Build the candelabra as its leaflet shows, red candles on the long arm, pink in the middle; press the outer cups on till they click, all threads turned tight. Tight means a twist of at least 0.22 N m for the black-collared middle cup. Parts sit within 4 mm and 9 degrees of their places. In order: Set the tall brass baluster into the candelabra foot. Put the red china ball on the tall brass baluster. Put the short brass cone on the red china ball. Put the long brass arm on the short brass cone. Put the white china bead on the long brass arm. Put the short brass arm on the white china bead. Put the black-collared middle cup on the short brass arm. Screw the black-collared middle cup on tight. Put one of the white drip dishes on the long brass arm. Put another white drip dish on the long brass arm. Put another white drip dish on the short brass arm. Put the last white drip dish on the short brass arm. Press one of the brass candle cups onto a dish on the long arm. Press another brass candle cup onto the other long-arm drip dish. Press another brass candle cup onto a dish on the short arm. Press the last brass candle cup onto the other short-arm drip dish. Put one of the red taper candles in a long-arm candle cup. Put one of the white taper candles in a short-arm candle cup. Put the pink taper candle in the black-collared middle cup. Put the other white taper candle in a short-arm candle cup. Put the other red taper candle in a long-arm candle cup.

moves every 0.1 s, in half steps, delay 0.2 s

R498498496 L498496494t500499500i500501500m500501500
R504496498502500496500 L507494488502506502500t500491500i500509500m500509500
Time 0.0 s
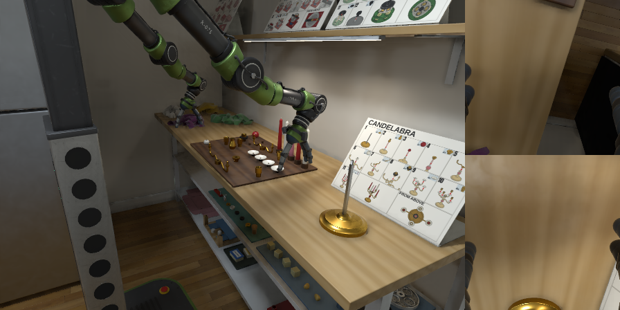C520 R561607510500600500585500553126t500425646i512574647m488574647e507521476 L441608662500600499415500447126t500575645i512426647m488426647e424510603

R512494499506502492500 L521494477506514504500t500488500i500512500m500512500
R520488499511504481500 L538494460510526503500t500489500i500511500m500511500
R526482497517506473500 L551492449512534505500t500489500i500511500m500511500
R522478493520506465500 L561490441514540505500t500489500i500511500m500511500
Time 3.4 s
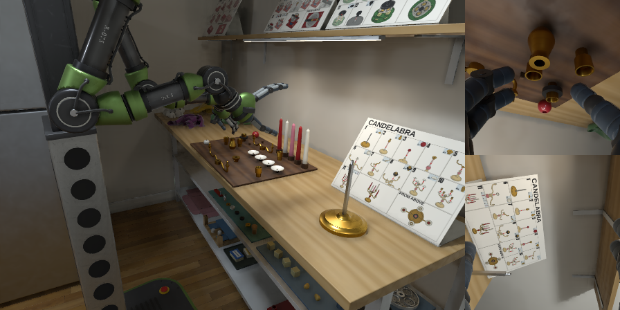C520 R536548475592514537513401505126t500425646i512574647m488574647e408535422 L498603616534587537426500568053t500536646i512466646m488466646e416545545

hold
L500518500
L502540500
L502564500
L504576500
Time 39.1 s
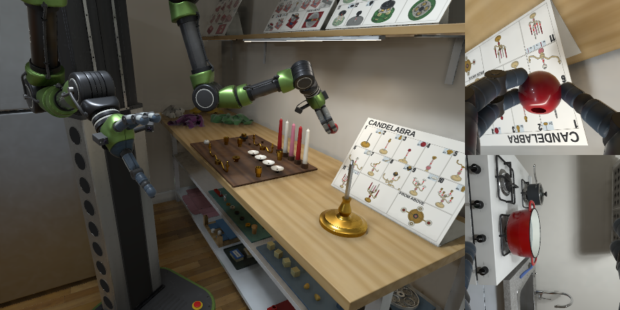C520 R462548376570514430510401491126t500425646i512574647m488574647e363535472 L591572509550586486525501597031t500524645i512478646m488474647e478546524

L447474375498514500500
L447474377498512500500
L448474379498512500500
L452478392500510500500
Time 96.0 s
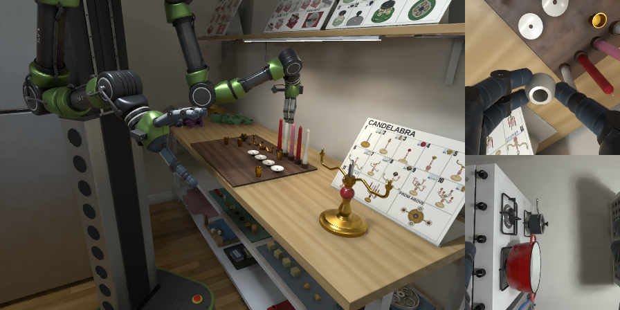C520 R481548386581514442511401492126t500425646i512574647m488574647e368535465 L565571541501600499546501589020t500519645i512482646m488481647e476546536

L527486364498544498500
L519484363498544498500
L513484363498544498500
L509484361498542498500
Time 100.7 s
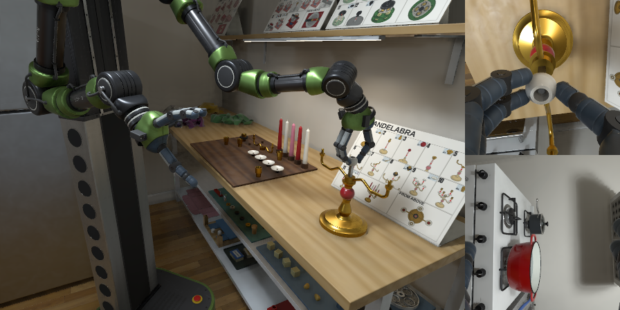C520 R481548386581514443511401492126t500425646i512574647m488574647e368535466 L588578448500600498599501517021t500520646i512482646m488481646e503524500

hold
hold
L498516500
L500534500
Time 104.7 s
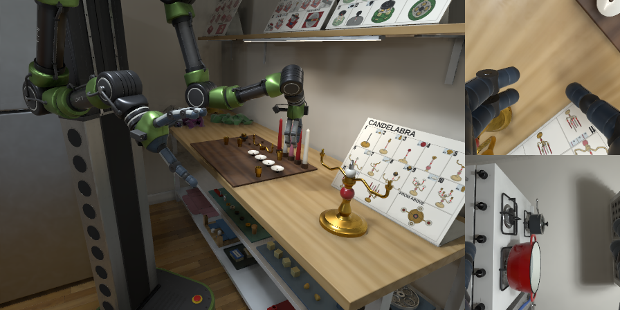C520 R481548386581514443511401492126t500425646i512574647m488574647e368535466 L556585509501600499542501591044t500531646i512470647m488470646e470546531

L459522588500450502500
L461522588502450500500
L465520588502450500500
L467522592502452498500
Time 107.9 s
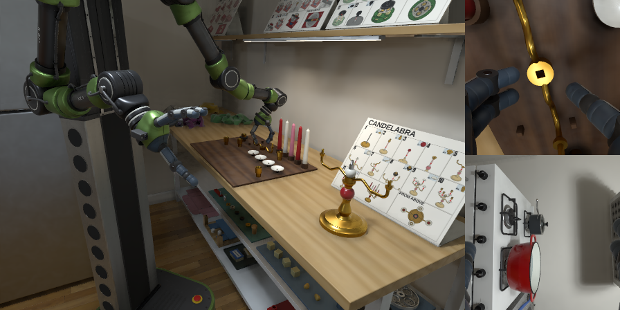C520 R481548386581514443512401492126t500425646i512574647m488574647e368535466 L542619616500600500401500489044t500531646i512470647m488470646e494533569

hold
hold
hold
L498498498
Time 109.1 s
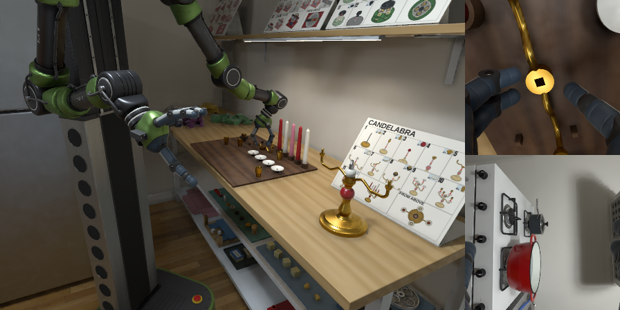C520 R481548386581514443511401492126t500425646i512574647m488574647e368535466 L542624615500600500401500489031t500524646i512476647m488476646e497531570

Lt500486494i500509496m500509496
Lt500479490i500513494m500513494
Lt500481492m500513495
Lt500480491i500515494m500516494
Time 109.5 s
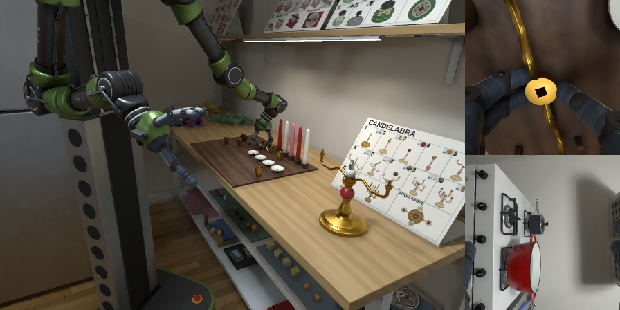C520 R481548386581514443511401492126t500425646i512574647m488574647e368535466 L542626614500600501400500490021t500519645i512482646m488480646e498531571

Lt500479491i500517494m500518494
Lt500478490i500517493
hold
L498496498
L498488500
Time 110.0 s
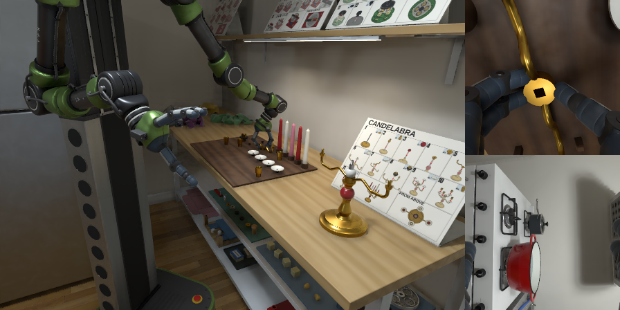C520 R481548386581514443511401492126t500425646i512574647m488574647e368535465 L542627614500600501400501490020t500518644i512482646m488480646e498531571

L498478500
L498468500
L498466498
L496474498
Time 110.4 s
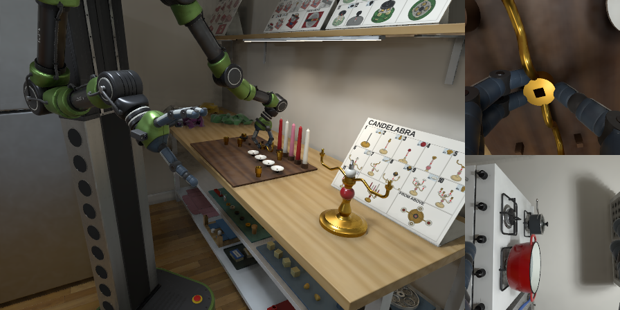C520 R481548386581514443512401492126t500425646i512574647m488574647e368535466 L542624615500600501401500490020t500518644i512482646m488480646e496532570

L498484498
hold
hold
hold
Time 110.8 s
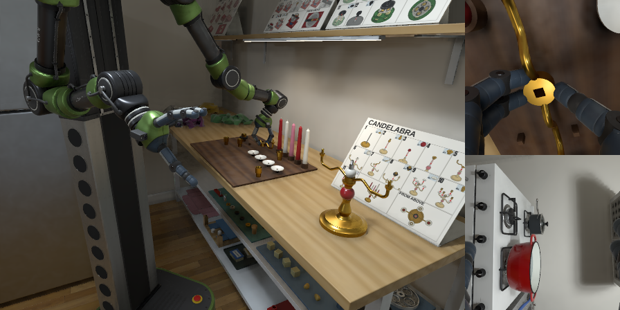C520 R481548386581514443511401492126t500425646i512574647m488574647e368535466 L542621614500600500400500490020t500518644i512482646m488480646e495533569

L498482498
L496468498
L496470498
hold
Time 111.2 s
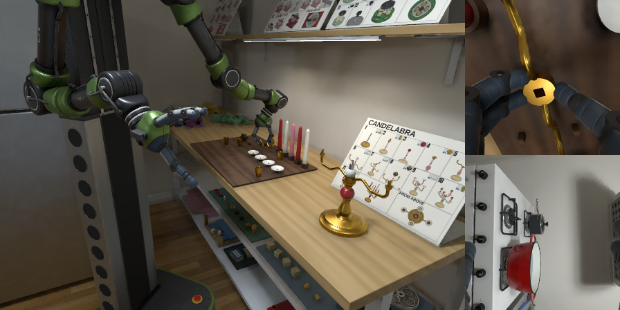C520 R481548386581514443511401492126t500425646i512574647m488574647e368535466 L542619614500600500401500490020t500518644i512482646m488480646e494534568

Lm500519493
L498496500
hold
hold
B501497502
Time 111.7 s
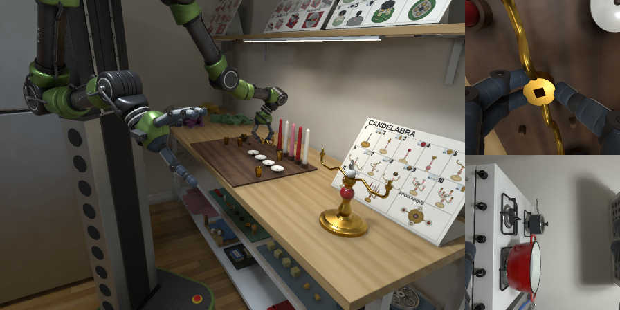C520 R481548386581514443511401492126t500425646i512574647m488574647e368535466 L542617614500600500401500490020t500518644i512482646m488480646e493534567

B505488507
B510474514
B515461520
B519452525
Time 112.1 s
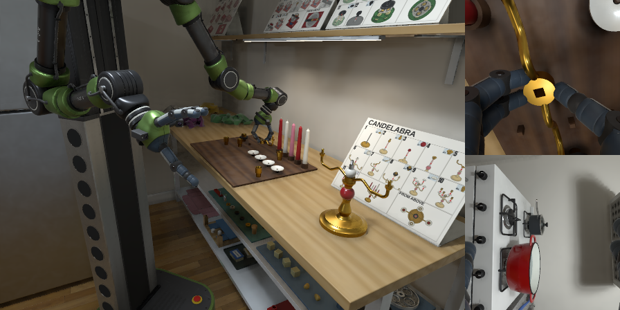C520 R482547385581513444512401493126t500425646i512574647m488574647e368535459 L541618614500600500401500489020t500518644i512482646m488480646e491535563

B522446528
B523444530
B523446529
B520452526
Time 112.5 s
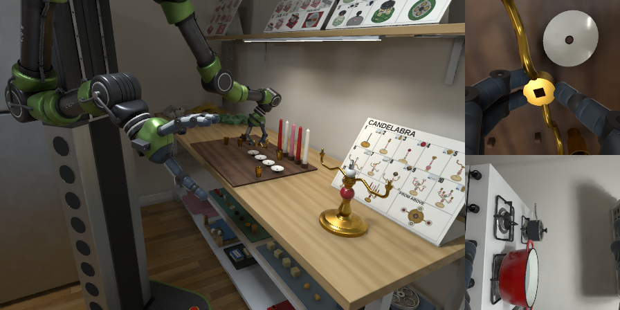C520 R489548366585514450512401493126t500425646i512574647m488574647e371535432 L530617599500600501402501481020t500518644i512482646m488480646e484535545

B516461521
B511472515
B506485508
Lt500479491m500519492
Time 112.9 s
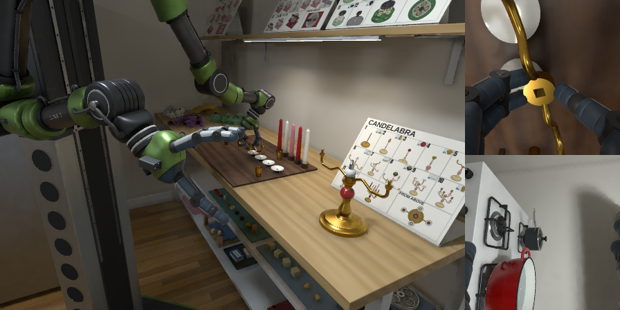C520 R499548351589514456513401494126t500425646i512574647m488574647e374535410 L522617586500600501403500474020t500518644i512482646m488480646e481534532

hold
hold
hold
hold
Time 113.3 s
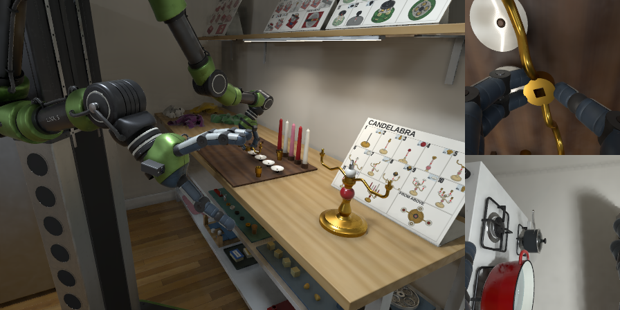C520 R499548350589514457513401495126t500425646i512574647m488574647e374535409 L521617586500600501404501473020t500518644i512482646m488480646e481534531

hold
hold
hold
hold
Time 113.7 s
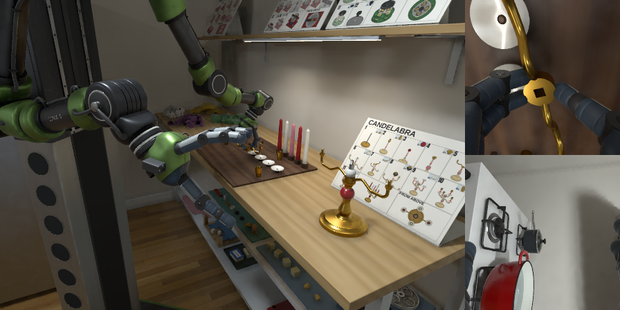C520 R499548350589514457513401494126t500425646i512574647m488574647e375535409 L521617585500600501404500473020t500518644i512482646m488480646e481534531

hold
hold
hold
L505490482508510492500
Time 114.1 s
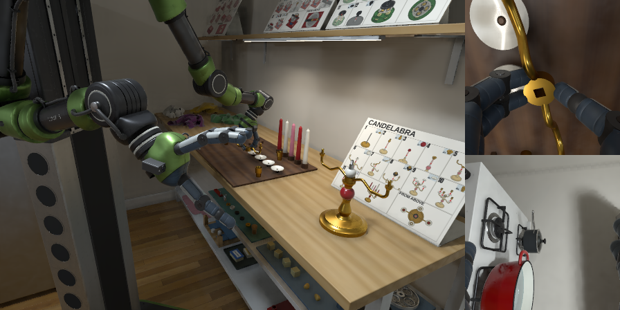C520 R499548350589514457513401495126t500425646i512574647m488574647e374535409 L521617586500600500404500473020t500518644i512482646m488480646e481534531

L512484465513520483500
L521474443517532481500
L530464426515538481500
L538458414513544485500
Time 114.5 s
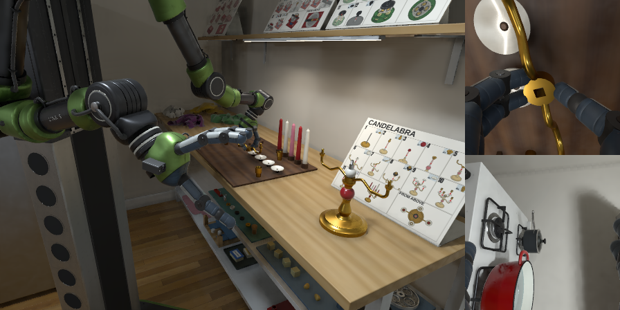C520 R500548350589514457513401494126t500425646i512574647m488574647e375535409 L523616583506600505402507480020t500518644i512482646m488480646e475539523

L541456408511546487500
L543454404509548489500
L545454402510548491500
L547454399508548492500
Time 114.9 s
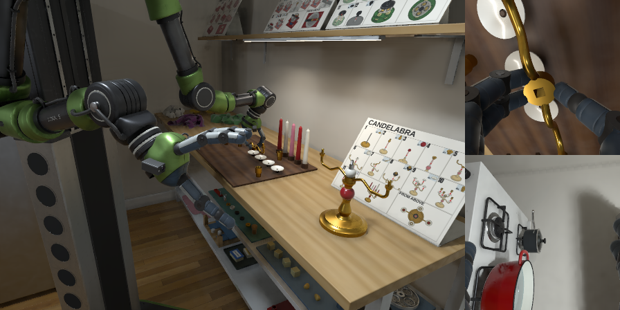C520 R499548350589514457513401494126t500425646i512574647m488574647e374535409 L530609568516598510401516506020t500518644i512482646m488480646e467545510

L547454399508548494500
L547452399508548494500
L549452399508548496500
L549452397506548496500
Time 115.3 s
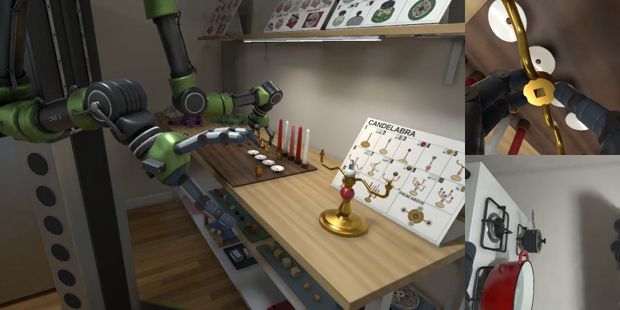C520 R499548350589514457513401494126t500425646i512574647m488574647e374535409 L538602551523597509408519535020t500518644i512482646m488480646e463546503

L551452397506548496500
L551450395506548496500
L551450395506550498500
L550448393506550498500
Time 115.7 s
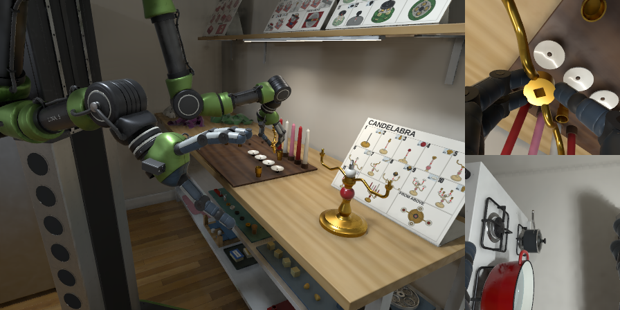C520 R499548350589514457513401494126t500425646i512574647m488574647e374535409 L547594534528596506422519560020t500518644i512482646m488480646e462547499

L552450391506550500500
L554448391506548500500
L554448389506548500500
L554446387506548502500
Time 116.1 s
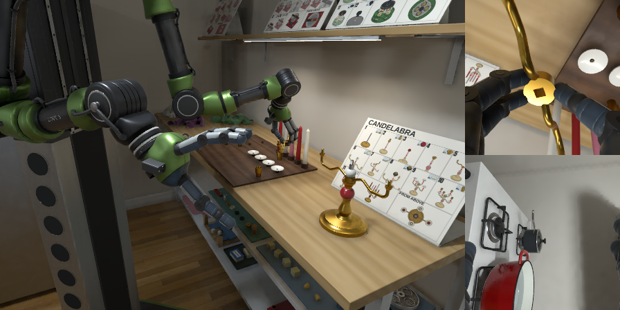C520 R499548350589514457513401494126t500425646i512574647m488574647e374535409 L556586515529596501443516581020t500518644i512482646m488480646e466546496

L556444385506548502500
L558444383506546504500
L558446383506544506500
L560454381506540508500
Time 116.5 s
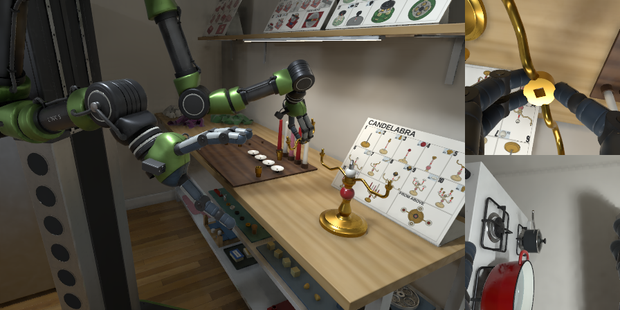C520 R499548350589514457513401494126t500425646i512574647m488574647e374535409 L566577496528596497468512594020t500518644i512482646m488480646e475544491

L562462379505536512500
L562474377503530516500
L562486375503524520500
L562498377503514524500
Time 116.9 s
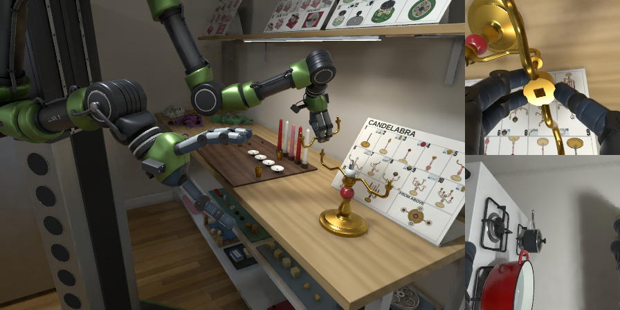C520 R499548350589514457513401494126t500425646i512574647m488574647e374535409 L577570475521598495490507599020t500518644i512482646m488480646e489537482

L560506385505508526500
L547508405505504522500
L532508432503504514500t500480492m500520492
L516504461
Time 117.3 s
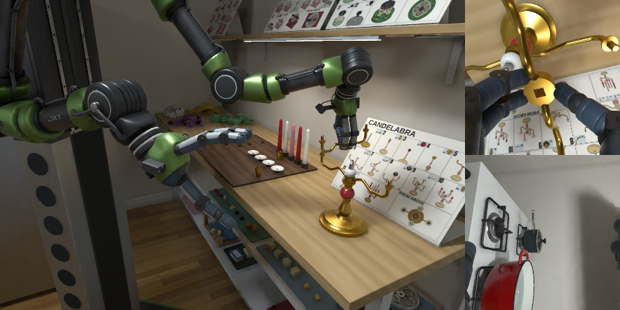C520 R499548350589514457513401494126t500425646i512574647m488574647e374535409 L587570455506600497498503600020t500518644i512482646m488480646e506522470

hold
hold
hold
hold
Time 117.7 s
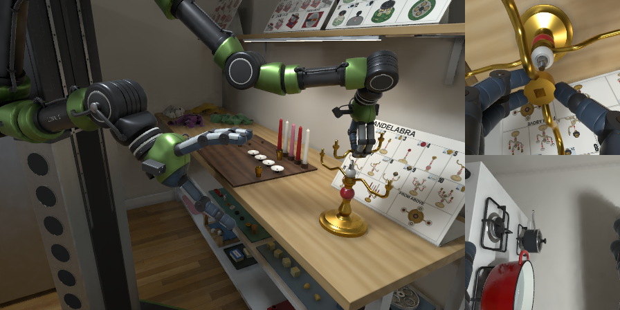C520 R499548350589514457513401494126t500425646i512574647m488574647e374535409 L591572448502600498499502600020t500519644i512482646m488481646e510517467

hold
L496500500
L492502500
L486502503
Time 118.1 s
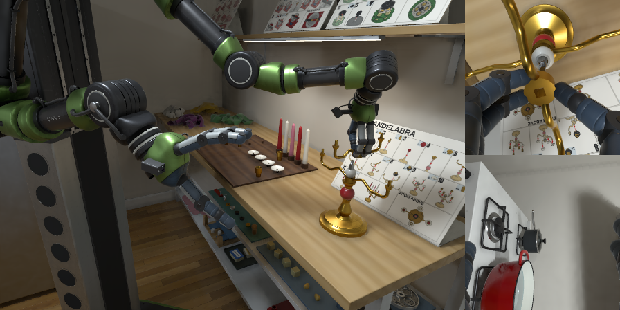C520 R499548350589514457513401494126t500425646i512574647m488574647e374535409 L591572448502600498499502600020t500519644i512482646m488481646e510517467

L484504503502502500500
L486506503
L490508501
L492508500
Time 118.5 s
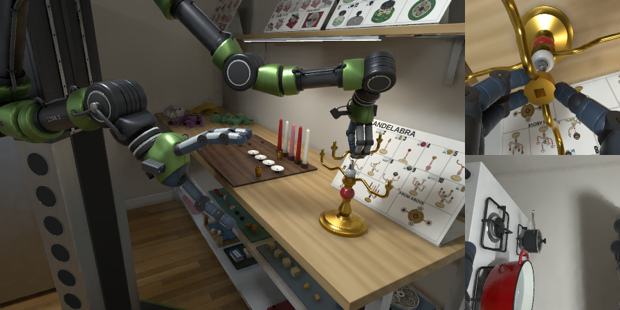C520 R499548350589514457513401494126t500425646i512574647m488574647e374535409 L589573448502600498500502600020t500519644i512482646m488481646e508519467

L492510500
L494512502
L496512502
L496512502
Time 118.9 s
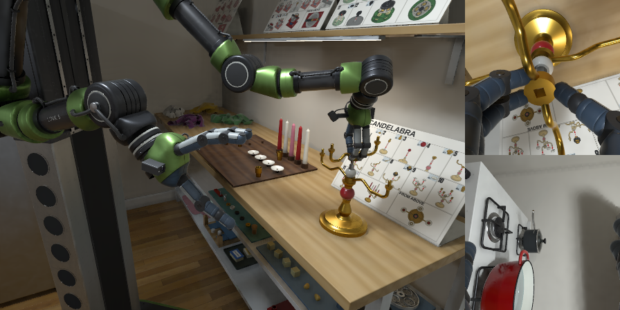C520 R499548350589514457513401494126t500425646i512574647m488574647e374535409 L588575448502600499500501600020t500519644i512482646m488481646e508520467

L498512502
L498512500
L498510500
L498510500
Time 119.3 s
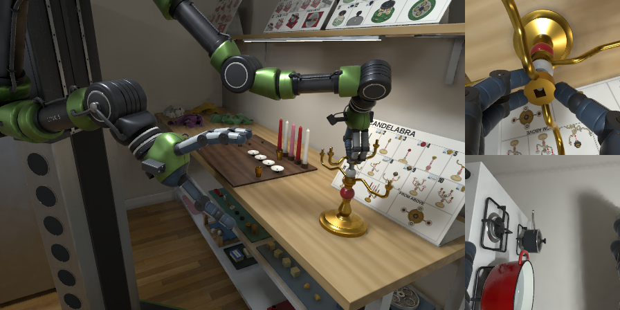C520 R499548350589514457513401494126t500425646i512574647m488574647e374535409 L588577448502600499500501600020t500519644i512482646m488481646e508520467

L498512502
L498512502
L498510502
L498508502
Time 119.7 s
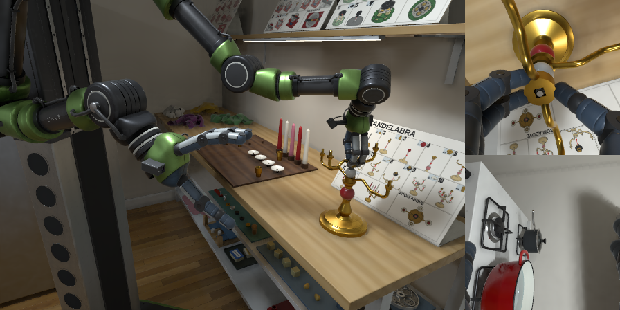C520 R499548350589514457513401494126t500425646i512574647m488574647e374535409 L588580448502600499500501600020t500519644i512482646m488481646e508520467

hold
hold
hold
L498498500500492500500
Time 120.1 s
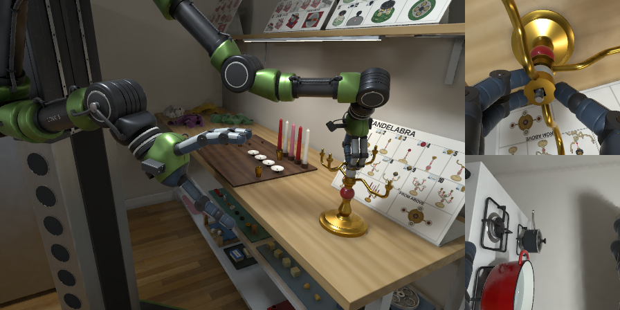C520 R499548350589514457513401494126t500425646i512574647m488574647e374535409 L588581448502600499500501600020t500519644i512482646m488481646e508520467

L498498500500484500500
L498498500500478500500
L496500502502478500500t500485494i500513495m500515494
Lt500495499i500504499m500505499
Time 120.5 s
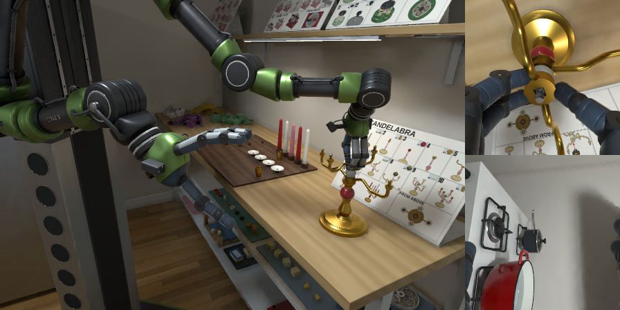C520 R499548350589514457513401494126t500425646i512574647m488574647e374535409 L588582448502600499493501600020t500519644i512482646m488481646e509518467

L498500502500492500500t500501500i500499500m500499500
Lt500502500i500498500m500498500
Lt500503500i500497500m500497500
Lt500504500i500496500m500496500
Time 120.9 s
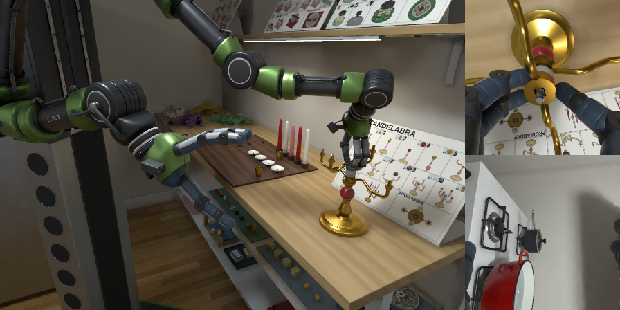C520 R499548350589514457513401494126t500425646i512574647m488574647e374535409 L588582448502600499487501599024t500521645i512480646m488479646e510517466

Lt500507500i500492500m500493500
Lm500496500
Lm500497500
L496498500t500502501i500498501
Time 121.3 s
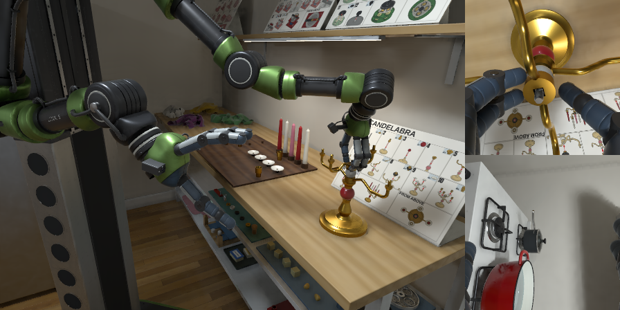C520 R499548350589514457513401494126t500425646i512574647m488574647e374535409 L588582448502600499486501599036t500527645i512474646m488473646e510517466

hold
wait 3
L498480500
L498460502498504496500
L498438502493512486500
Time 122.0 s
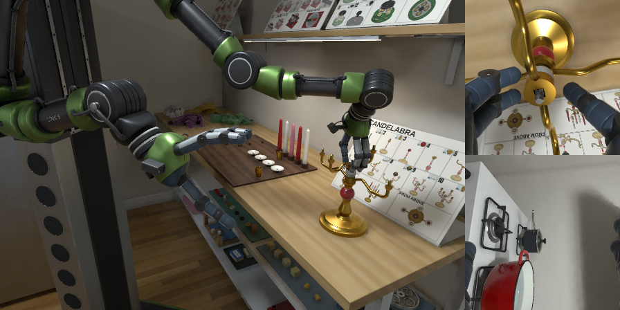C520 R499548350589514457513401494126t500425646i512574647m488574647e374535409 L587582448502600499486501599040t500529646i512472647m488472646e510517466

L491428511491518476500t500504500i500497500m500496501
L478436537493520476500t500511500i500489500m500489501
L464454572497518482500
L453484601504512492500m500492500
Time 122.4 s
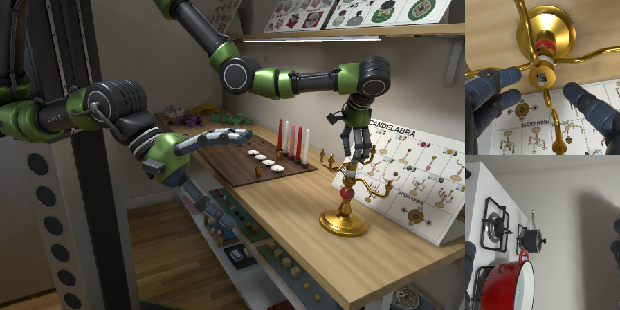C520 R499548350589514457513401494126t500425646i512574647m488574647e374535409 L587572448510599495494506600043t500530646i512471647m488471647e502525470

L448506617506506502500
L446522623508500508500
L444526625507498512500
L444528625507496514500
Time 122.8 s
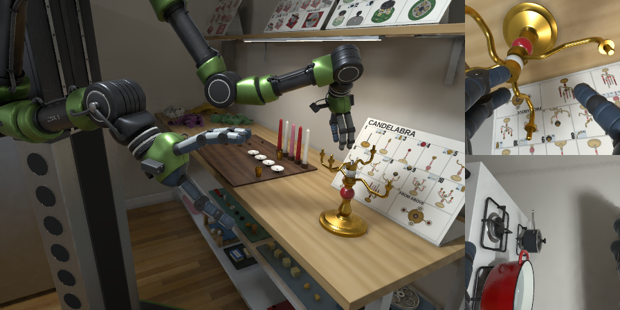C520 R499548350589514457512401494126t500425646i512574647m488574647e374535409 L580569465514599495500505600061t500539646i512461647m488461647e492535480

L444526625505496516500
L444526625505496516500
L444526625503496514500
L444528623
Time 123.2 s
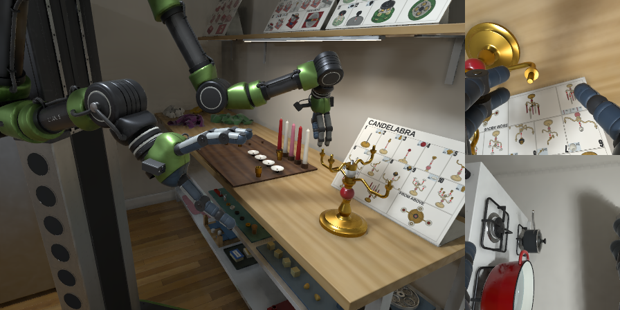C520 R499548350589514457513401494126t500425646i512574647m488574647e374535409 L571574486507600498498502600061t500540646i512461647m488461647e485540488

L442528623500502504500
L442526623502506502500
L442526623502508500500
L442526623502508500500
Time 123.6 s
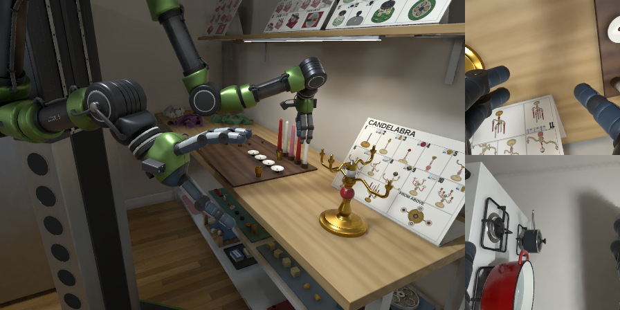C520 R499548350589514457513401494126t500425646i512574647m488574647e374535409 L562579508501600499498501600061t500540646i512461647m488461647e476543495

L442528623502506500500
L444526623502506500500
L444526623502506500500
L442526625502508500500
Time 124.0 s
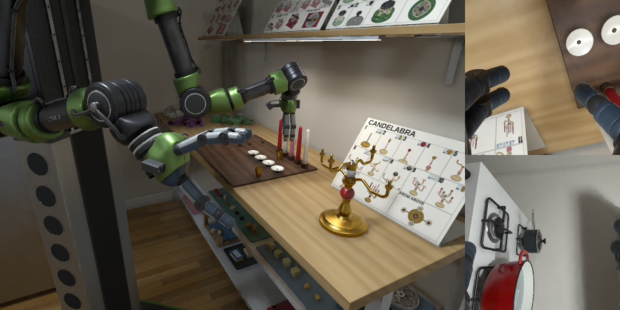C520 R499548350589514457513401494126t500425646i512574647m488574647e374535409 L552584529501600499502501600061t500540646i512461647m488461647e467546499

L442526623502508500500
L442528623502508500500
L444526623502506500500
L444526623502506500500
